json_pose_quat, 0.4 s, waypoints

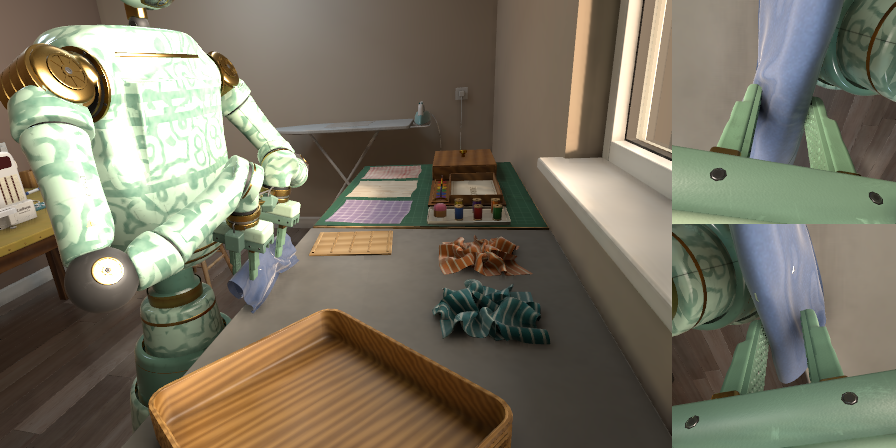R 235 -60 83, -20 16 -97, 98 -3 -20, 27. L 239 55 84, -20 -8 -98, -98 2 20, 35. Base. Camera 670 -792 454, -28 90 -33, 96 27 -8
{"right": {"position": [0.235, -0.060, 0.083], "rotation": [0.125, -0.716, -0.686, 0.017], "gripper": 0.027}, "left": {"position": [0.239, 0.055, 0.084], "rotation": [0.100, 0.699, -0.707, -0.044], "gripper": 0.035}, "base": [0.000, 0.000, 0.000]}

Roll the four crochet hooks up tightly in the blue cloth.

{"right": {"position": [0.232, -0.060, 0.083], "rotation": [0.126, -0.716, -0.687, 0.017]}, "left": {"position": [0.237, 0.054, 0.083], "rotation": [0.101, 0.700, -0.706, -0.045], "gripper": 0.032}}
